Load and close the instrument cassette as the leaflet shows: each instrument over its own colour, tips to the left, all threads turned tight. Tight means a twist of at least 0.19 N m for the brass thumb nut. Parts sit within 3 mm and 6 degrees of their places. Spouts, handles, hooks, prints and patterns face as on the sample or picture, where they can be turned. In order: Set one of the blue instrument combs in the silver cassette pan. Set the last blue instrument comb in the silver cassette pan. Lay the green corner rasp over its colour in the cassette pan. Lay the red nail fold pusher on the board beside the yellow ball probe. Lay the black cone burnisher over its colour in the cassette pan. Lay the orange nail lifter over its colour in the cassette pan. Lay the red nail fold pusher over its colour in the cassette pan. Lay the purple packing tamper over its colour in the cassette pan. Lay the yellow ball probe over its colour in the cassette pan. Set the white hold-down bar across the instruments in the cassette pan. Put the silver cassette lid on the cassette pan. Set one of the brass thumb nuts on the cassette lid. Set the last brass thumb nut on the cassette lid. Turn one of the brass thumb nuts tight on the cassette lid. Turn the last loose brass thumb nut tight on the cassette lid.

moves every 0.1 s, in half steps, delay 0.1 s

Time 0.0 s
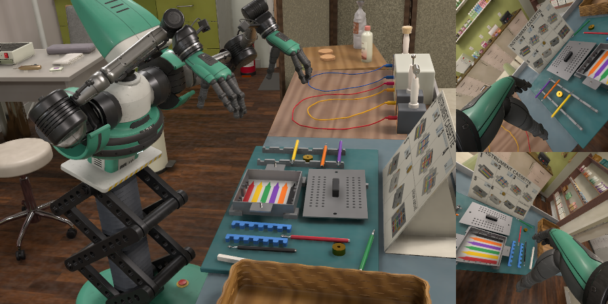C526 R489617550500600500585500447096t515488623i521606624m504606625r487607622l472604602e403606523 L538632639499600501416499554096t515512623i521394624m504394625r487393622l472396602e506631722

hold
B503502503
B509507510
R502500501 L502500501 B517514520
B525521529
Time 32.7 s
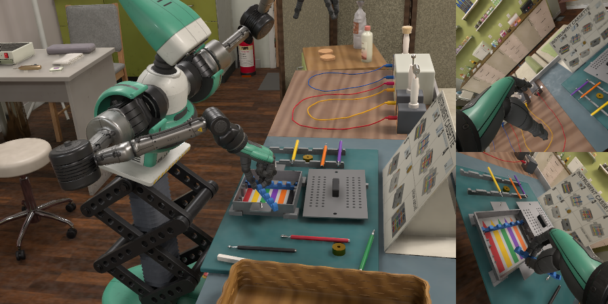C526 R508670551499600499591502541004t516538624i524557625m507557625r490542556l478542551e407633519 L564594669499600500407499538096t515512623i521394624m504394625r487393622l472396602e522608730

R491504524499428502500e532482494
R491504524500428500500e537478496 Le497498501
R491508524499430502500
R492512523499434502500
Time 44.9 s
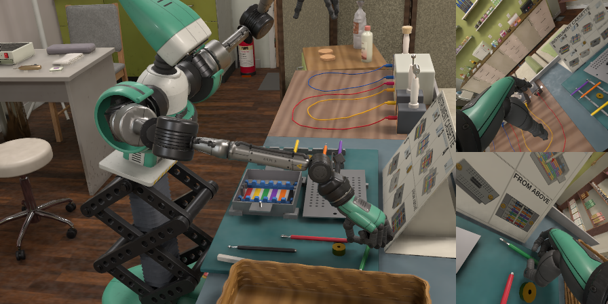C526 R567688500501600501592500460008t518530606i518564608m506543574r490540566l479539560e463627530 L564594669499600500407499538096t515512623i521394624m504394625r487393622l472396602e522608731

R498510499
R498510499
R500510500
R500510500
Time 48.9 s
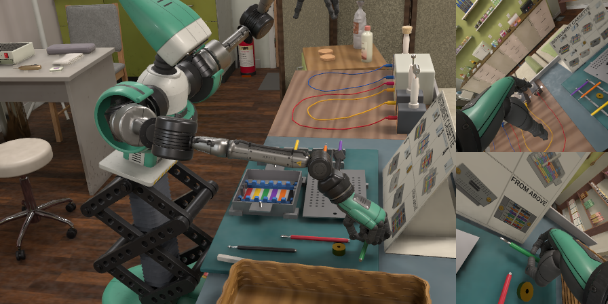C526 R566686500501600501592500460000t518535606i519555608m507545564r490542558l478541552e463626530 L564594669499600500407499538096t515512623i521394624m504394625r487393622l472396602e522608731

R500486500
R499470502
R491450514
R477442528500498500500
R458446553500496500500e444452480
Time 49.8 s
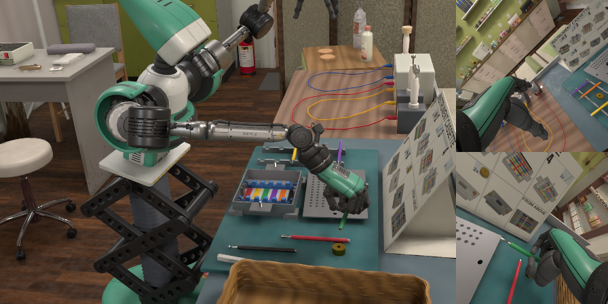C526 R556673514501600501593499463000t518535606i519555608m507545564r490542558l478541552e448617525 L564594669499600500407499538096t515512623i521394624m504394625r487393622l472396602e522608731

R413498611504492501500
R415500612504492501500
R414500614504492501500e441506492
R415502612504492499500e449510494
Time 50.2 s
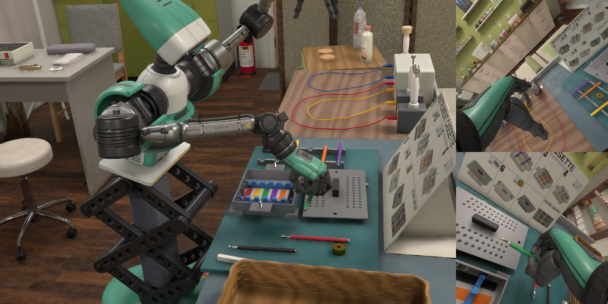C526 R539673536502600503595499468000t518535606i519555608m507545564r490542558l478541552e432619520 L564594669499600500407499538096t515512623i521394624m504394625r487393622l472396602e522608731

R416502608504492501500e457512495
R424510600504492501500e467510497
R431518590504492501500e477506498
R448532568
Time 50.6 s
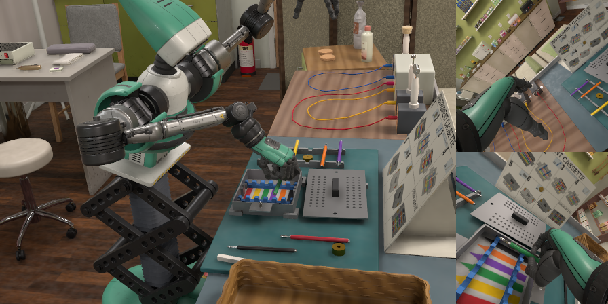C526 R522674558502600504596499473000t518535606i519555608m507545564r490542558l478541552e423621519 L564594669499600500407499538096t515512623i521394624m504394625r487393622l472396602e522608731

R463538548502496501500
R478538526
R489528513502498501500
R497516503e504514499
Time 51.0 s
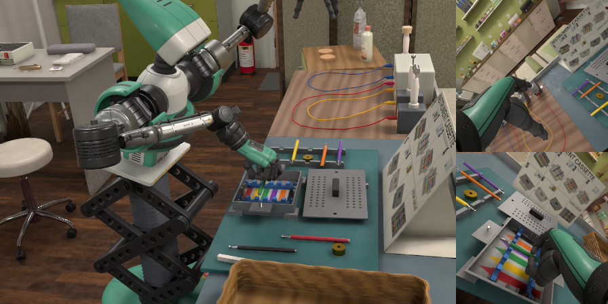C526 R514680568502600505597499476000t518535606i519555608m507545564r490542558l478541552e422622519 L564594669499600500407499538096t515512623i521394624m504394625r487393622l472396602e522608731

R499506502e501516496
R500502500e501512498
hold
hold
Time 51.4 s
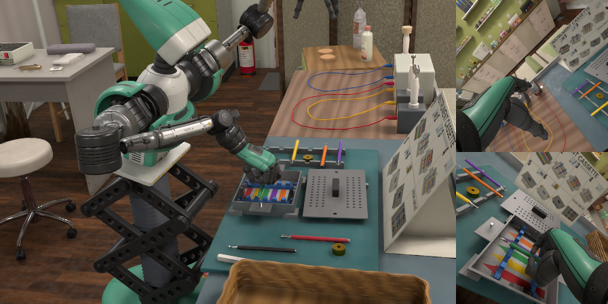C526 R514683569502600506597500476000t518535606i519555608m507545564r490542558l478541552e422625518 L564594669499600500407499538096t515512623i521394624m504394625r487393622l472396602e522608731

hold
hold
hold
R500500500
R500504500502498501500
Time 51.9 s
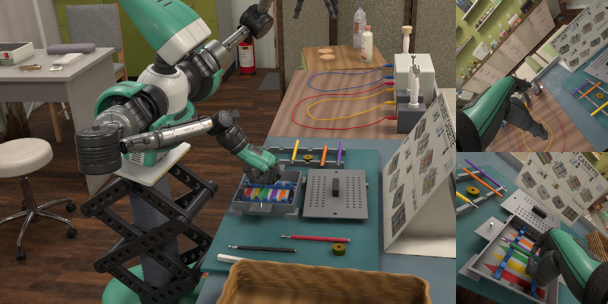C526 R514683569502600506597500476000t518535606i519555608m507545564r490542558l478541552e422625518 L564594669499600500407499538096t515512623i521394624m504394625r487393622l472396602e522608731

R501508498503498499500
R501510498
R498510499503500499500
R500512500
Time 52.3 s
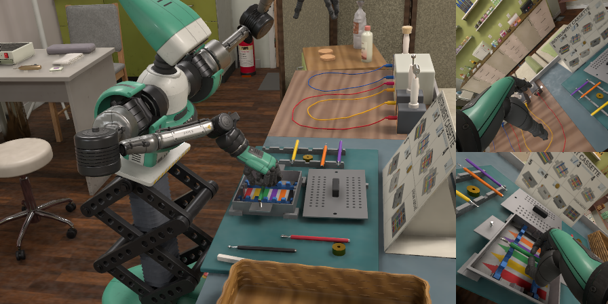C526 R514684569502600507597499477000t518535606i519555608m507545564r490542558l478541552e422626518 L564594669499600500407499538096t515512623i521394624m504394625r487393622l472396602e522608731

R500512500
R500512500
R500510500
R500510500
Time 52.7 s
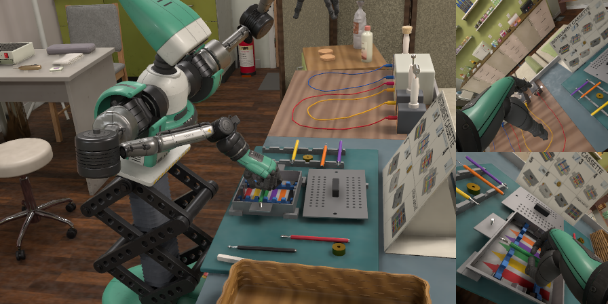C526 R514687569502600508597500477000t518535606i519555608m507545564r490542558l478541552e422627518 L564594669499600500407499538096t515512623i521394624m504394625r487393622l472396602e522608731

R500508500
R498506499
hold
R500502500
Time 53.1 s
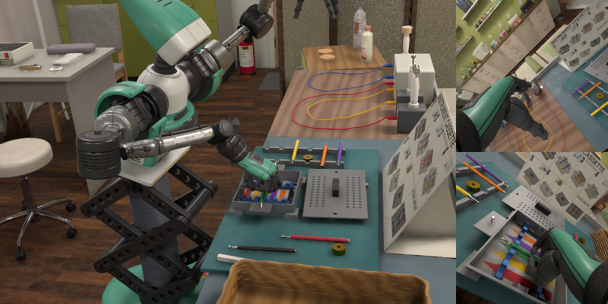C526 R514689569502600508597500477000t518535606i519555608m507545564r490542558l478541552e422627518 L564594669499600500407499538096t515512623i521394624m504394625r487393622l472396602e522608731

hold
hold
hold
Rt500502499i500498499
Rt499500500i500499500
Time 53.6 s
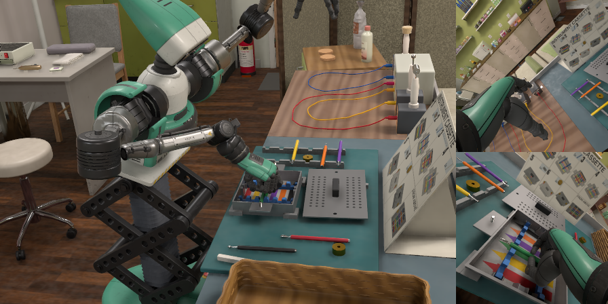C526 R514689569502600508597500477000t518535606i519555608m507545564r490542558l478541552e422628518 L564594669499600500407499538096t515512623i521394624m504394625r487393622l472396602e522608731

Rt500499500i500501500
Rt500498500i500502500
Rt501497501i500503500
Rt500497500i499503500
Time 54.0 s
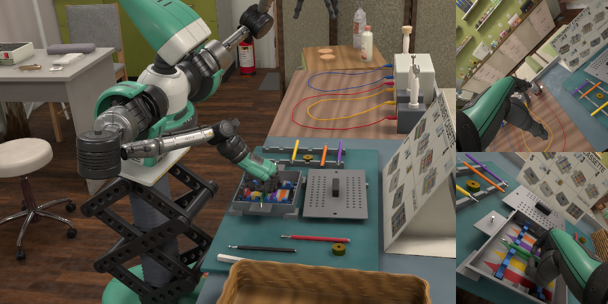C526 R514689569502600508597500477002t517534606i519556608m507545564r490542558l478541552e422628518 L564594669499600500407499538096t515512623i521394624m504394625r487393622l472396602e522608731

Rt500497500i499506500m500499504r500500502l500499502
Rt500499500m500500506l500499504
R497498501m500500506r500499506l500499503
R497494501m500500506l501498503
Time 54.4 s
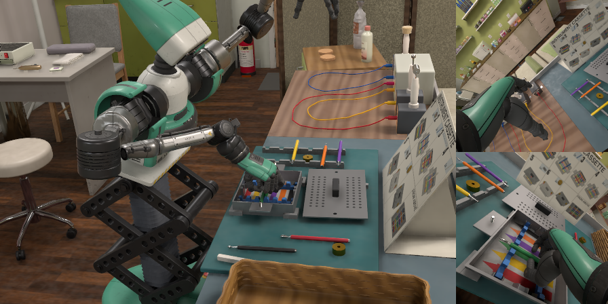C526 R514689569502600508597500477007t518531607i518562608m507544569r490542560l478540555e422628518 L564594669499600500407499538096t515512623i521394624m504394625r487393622l472396602e522608731

R500484500m500499504r500499505l501499503
R500468500m500500502r500500502
R505450493498494499500m500500501r500500502l501500502
R509440480498482499500
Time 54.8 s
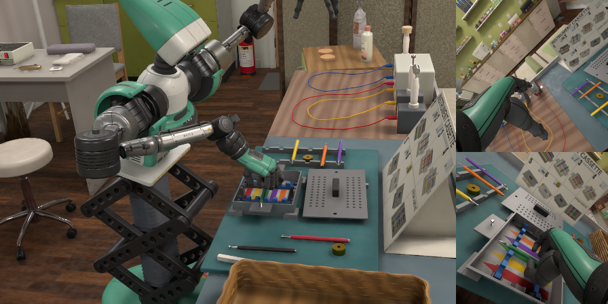C526 R514685569502600508597499477007t518531607i518563608m507544573r490540565l479539558e421627518 L564594669499600500407499538096t515512623i521394624m504394625r487393622l472396602e522608731

R519442460498466499500t500499500i500501500l500500501
R527456442498452499500
R534472429497440501500e492494504
R539486422496434501500e513490500
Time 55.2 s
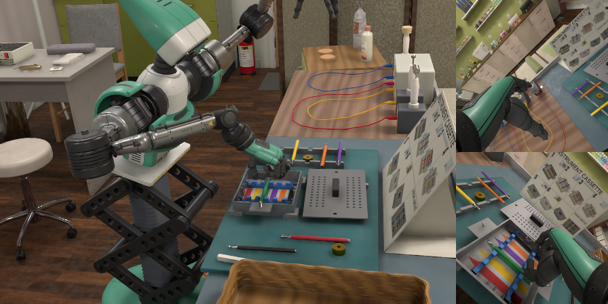C526 R518674560501600507600499503008t518530607i518564608m507544574r490540566l478538559e417627518 L564594669499600500407499538096t515512623i521394624m504394625r487393622l472396602e522608731

R540492419496430501500m500500501
R540498419496428499500
R538498418497428497500
R538500418495428496500
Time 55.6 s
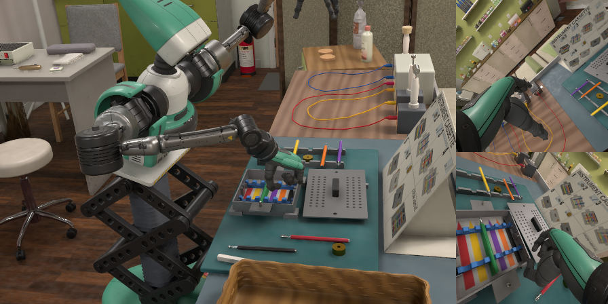C526 R526673544498600504587499549008t518530607i518564608m507543574r490540566l478539559e423625518 L564594669499600500407499538096t515512623i521394624m504394625r487393622l472396602e522608731

R538502418495428496500
R540504419497430497500
R539510422497434497500e613506528
R535522427497438497500e617512540
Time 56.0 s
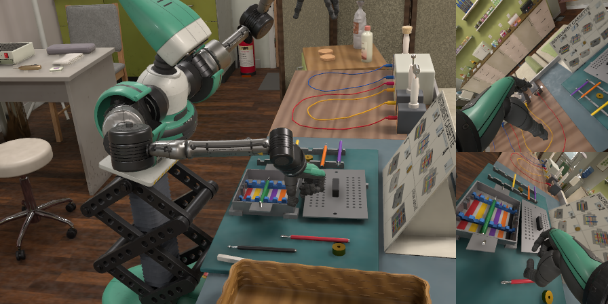C526 R534673527500600502554499584009t518530607i518564608m507543574r490540566l478539559e440626520 L564594669499600500407499538096t515512623i521394624m504394625r487393622l472396602e522608731

R529532438497448497500
R520544456497462497500
R512544472497478497500
R504536484496490499500
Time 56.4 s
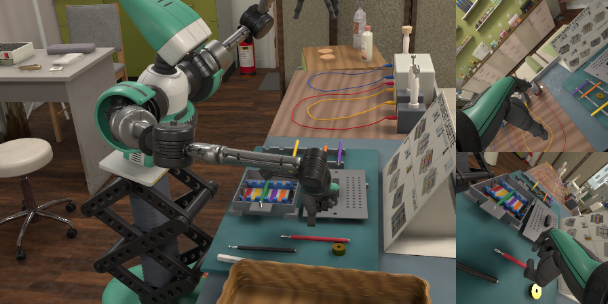C526 R539680517502600501524498597009t518530607i518564608m507543574r490540566l478539559e462630529 L564594669499600500407499538096t515512623i521394624m504394625r487393622l472396602e522608731

R501520492
R499510497
R500502500500500500500
R500500500
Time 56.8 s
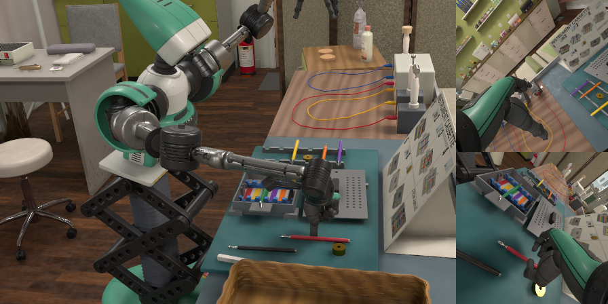C526 R540684516503600500522499598009t518530607i518564608m507543574r490540566l478539559e466633531 L564594669499600500407499538096t515512623i521394624m504394625r487393622l472396602e522608731

hold
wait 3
R500500500
R499504497
R499508497
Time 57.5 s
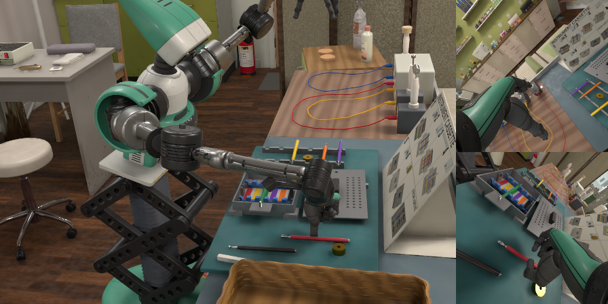C526 R540684515503600500522499598009t518530607i518564608m507543574r490540566l478539559e466633531 L564594669499600500407499538096t515512623i521394624m504394625r487393622l472396602e522608731

R501510498
R501510498
R501510498500502500500
R499512497
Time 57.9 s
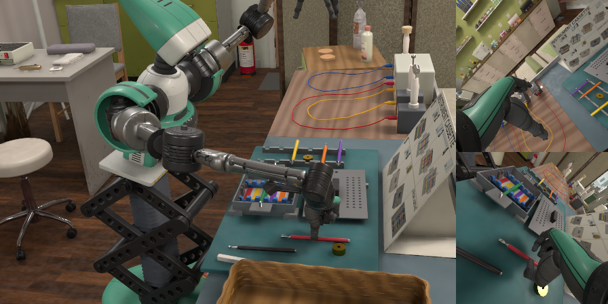C526 R540687515503600500522499598009t518530607i518564608m507543574r490540566l478539559e467634531 L564594669499600500407499538096t515512623i521394624m504394625r487393622l472396602e522608731

R498512499
R498512499
R500510500
R500510500
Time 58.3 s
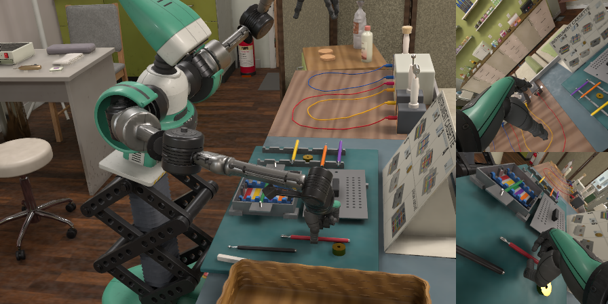C526 R540689515503600500523499597009t518530607i518564608m507543574r490540566l478539559e466635531 L564594669499600500407499538096t515512623i521394624m504394625r487393622l472396602e522608731

R500510500
R500510500
R500508500
R500506500
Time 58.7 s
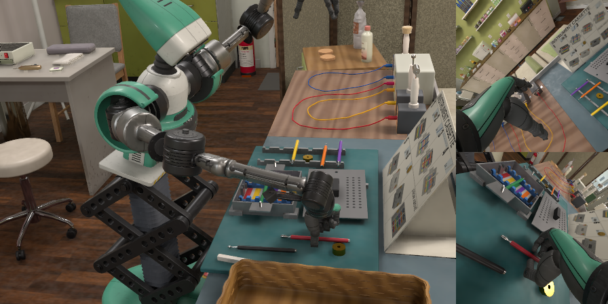C526 R540691515503600500523499597009t518530607i518564608m507543574r490540566l478539559e467637531 L564594669499600500407499538096t515512623i521394624m504394625r487393622l472396602e522608731

hold
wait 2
Rt500505500i501494500
hold
Ri501494500
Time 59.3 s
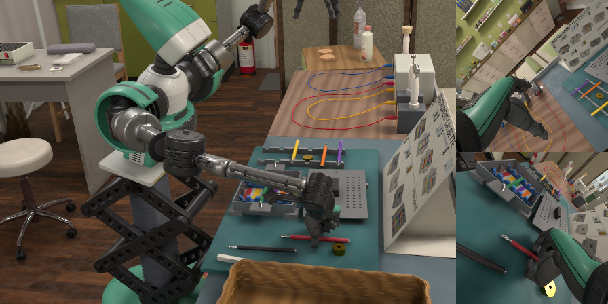C526 R540692515503600500523499597007t518531607i518563608m507543574r490540566l478539559e467637532 L564594669499600500407499538096t515512623i521394624m504394625r487393622l472396602e522608731

Ri501494500
Rt500501500i501494500
Ri500499500
Rt500500498i500498498m500500499r500500499
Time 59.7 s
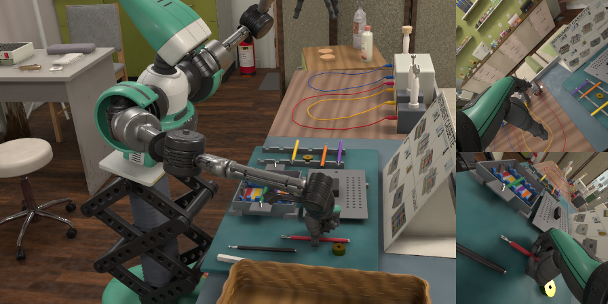C526 R540692515503600500523499597000t518535607i519555609m507543574r490540566l478539559e467637532 L564594669499600500407499538096t515512623i521394624m504394625r487393622l472396602e522608731

R498502499t500502497i500497497m500500497r500500497l501501498
Rl501501497
R500502500t500504499i500496499m500500497r500500497
R499502502m500500497r500500497l501500498
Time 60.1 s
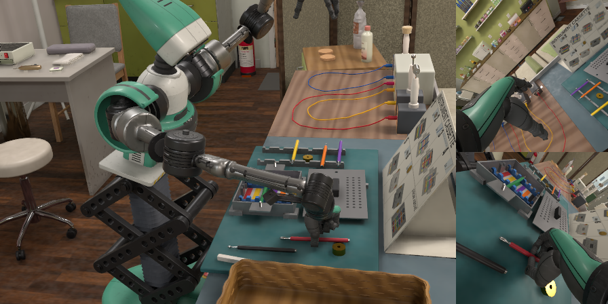C526 R540692515503600500523499597000t518535605i519555608m507544573r490541564l479539558e467637531 L564594669499600500407499538096t515512623i521394624m504394625r487393622l472396602e522608731

R499504502i501496498m500500497l500500498
Rt501503499m500500497r500500497l500500498
R500504500m500500497l500501498
R500502500
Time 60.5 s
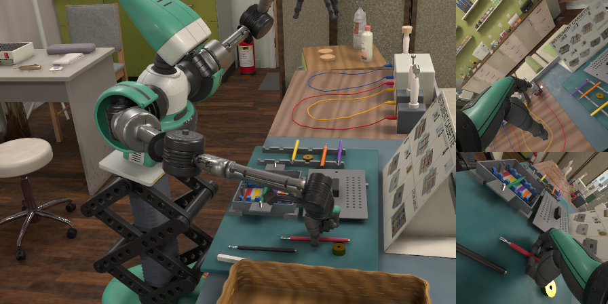C526 R540692515503600500523499597000t517535606i519554608m507544569r490540561l479539555e467637531 L564594669499600500407499538096t515512623i521394624m504394625r487393622l472396602e522608731

Rm500500497r500501498l500501498
hold
hold
R500496500m500501499r500501499
R500490500
